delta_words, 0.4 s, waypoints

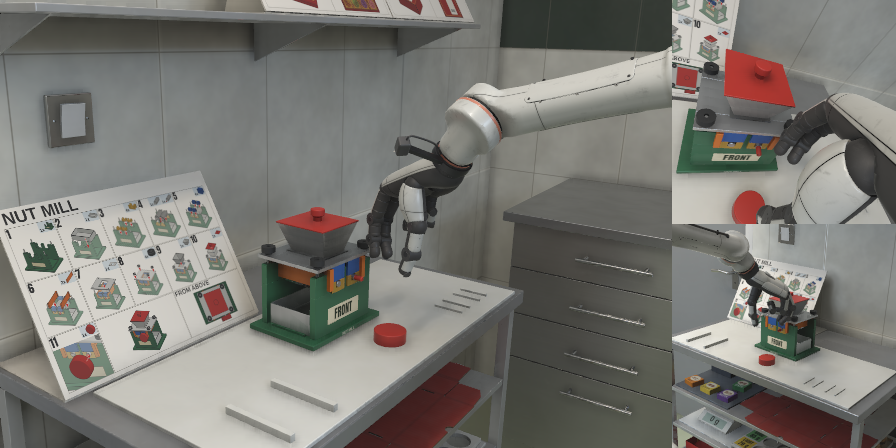R 105 364 1106, -15 99 -3, -39 -3 92, 68, tips 21 22 177, 34 111 178, 9 111 178, -14 57 94, -30 56 84. Base. Camera 530, 0 27 96, 100 -2 0

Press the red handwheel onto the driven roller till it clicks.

R down 102 tipaway 0 open 1t500500500i500500500m500500500r500500500l500501500 B500500500
